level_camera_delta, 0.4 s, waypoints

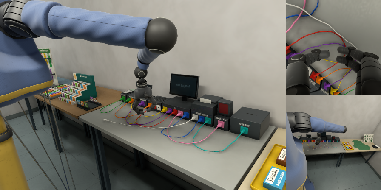R -31 485 1141, 1 100 10, -98 3 -18, 18, tips 0 -21 158, 15 20 160, -15 19 160. Base. Camera 570, -3 31 95, 100 9 0

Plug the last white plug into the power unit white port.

R361507551499442505501t500500500i500500500m500500500 B500500500
